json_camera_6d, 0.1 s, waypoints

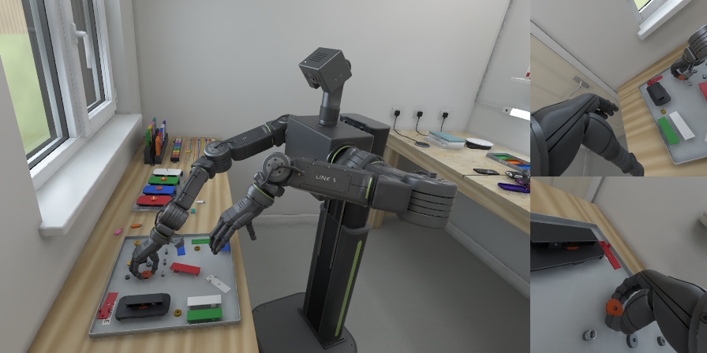R -370 301 967, -8 91 42, -86 15 -48, 23, tips 13 21 104, 20 57 105, 5 58 105, -8 34 53, -17 33 47. L -73 150 724, -8 91 42, 90 -11 41, 81, tips 13 10 103, 18 -89 104, 3 -90 105, -11 -90 102, -24 -88 86. Base. Camera 1525, 8 -91 -42
{"right": {"position": [-0.370, 0.301, 0.967], "rotation": [0.500, 0.398, -0.770, -0.863, 0.147, -0.484], "gripper": 0.023, "thumb": [0.013, 0.021, 0.104], "index": [0.020, 0.057, 0.105], "middle": [0.005, 0.058, 0.105], "ring": [-0.008, 0.034, 0.053], "little": [-0.017, 0.033, 0.047]}, "left": {"position": [-0.073, 0.150, 0.724], "rotation": [-0.422, -0.410, 0.809, 0.903, -0.111, 0.415], "gripper": 0.081, "thumb": [0.013, 0.010, 0.103], "index": [0.018, -0.089, 0.104], "middle": [0.003, -0.090, 0.105], "ring": [-0.011, -0.090, 0.102], "little": [-0.024, -0.088, 0.086]}, "base": [0.000, 0.000, 0.000]}

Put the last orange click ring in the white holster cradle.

{"right": {"position": [-0.366, 0.265, 0.951], "rotation": [0.499, 0.404, -0.767, -0.862, 0.141, -0.487], "gripper": 0.009, "thumb": [0.013, 0.028, 0.103], "index": [0.019, 0.053, 0.104], "middle": [0.005, 0.054, 0.104], "ring": [-0.008, 0.034, 0.051], "little": [-0.017, 0.034, 0.045]}, "left": {"position": [-0.073, 0.150, 0.724], "rotation": [-0.422, -0.410, 0.809, 0.903, -0.110, 0.415], "gripper": 0.081, "thumb": [0.013, 0.010, 0.103], "index": [0.018, -0.089, 0.104], "middle": [0.003, -0.090, 0.105], "ring": [-0.011, -0.090, 0.102], "little": [-0.024, -0.088, 0.086]}, "base": [0.000, 0.001, 0.000]}
